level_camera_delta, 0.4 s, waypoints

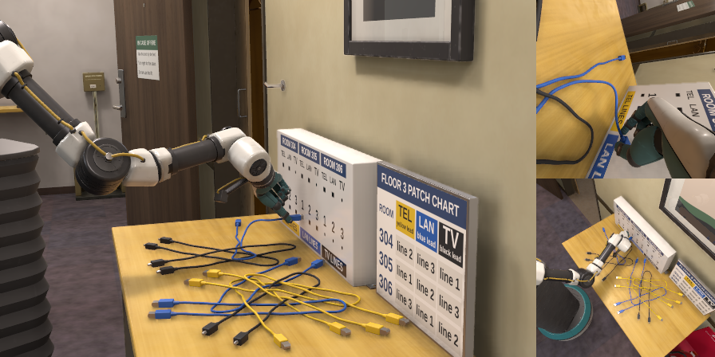R 32 427 1708, 60 79 15, -25 1 97, 5, tips 16 32 124, 16 61 126, 6 44 72, -10 40 64, -22 39 58. Base. Camera 496, 0 19 98, 100 2 0

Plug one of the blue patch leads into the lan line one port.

R502499501500500500495t500513497i502487496m500500502r500500501l501500500 B500500500
